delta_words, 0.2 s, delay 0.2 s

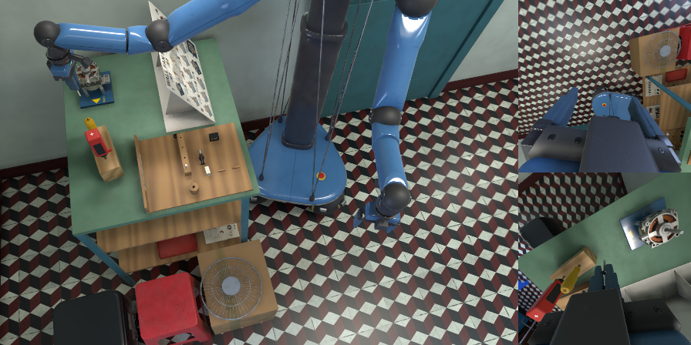R -577 1119 898, -2 100 -1, 3 1 100, 8. L 411 1226 453, 0 100 0, -99 0 15, 94. Base. Camera 1356, 4 89 46, 100 -4 0

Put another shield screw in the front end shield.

R right 4 down 32 away 96 ccw 1 tipright 1 close 8 B500500500
